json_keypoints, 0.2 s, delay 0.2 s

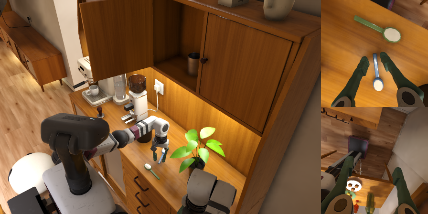R 271 -288 373, 0 0 -100, 0 -100 0, 100. L 538 212 36, -17 -13 -98, -63 78 0, 30. Camera -66 -534 1148, 50 61 -62, 78 -63 0
{"right": {"points": [270.6, -287.9, 493.1, 270.6, -227.9, 373.2, 270.6, -347.9, 373.1]}, "left": {"points": [558.5, 228.2, 153.4, 522.6, 232.0, 36.2, 554.4, 193.0, 36.0]}}

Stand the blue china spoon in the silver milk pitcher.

{"right": {"points": [270.9, -287.5, 493.2, 270.9, -227.5, 373.2, 270.8, -347.5, 373.2]}, "left": {"points": [562.5, 230.3, 129.7, 528.6, 231.8, 12.4, 556.7, 197.5, 12.3]}}
